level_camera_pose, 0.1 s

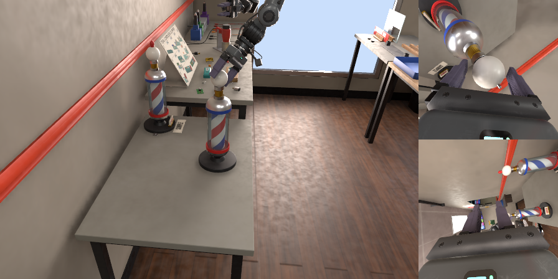R 62 296 1747, -66 0 -75, 0 100 0, 34. L 40 431 1110, -60 76 -26, -48 -60 -64, 88. Base. Camera 822, 0 54 84, 100 0 0
R515574687434500425500600500034 L510608528440576474452440436088 B500500500

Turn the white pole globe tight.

L510608527446580476448445434088
